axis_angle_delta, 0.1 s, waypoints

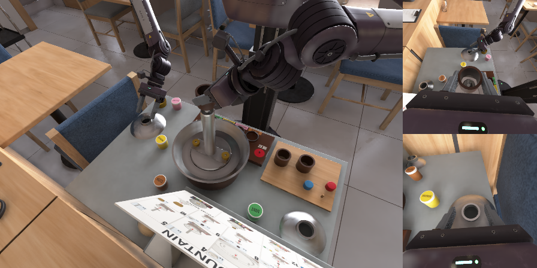R 422 -342 829, 76 0 -64, 0 -100 0, 68. L 470 6 1107, -7 -76 -64, -99 10 0, 50. Base. Camera 802 230 1455, -49 -37 -79, -52 85 -8

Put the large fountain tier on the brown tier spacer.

right position: 0.7 -0.2 -2.0; rotation: -0.40 -0.55 0.73 0.5
left position: 0.0 0.0 -2.0; gripper: 3.9
base: 0.0 0.0 0.0
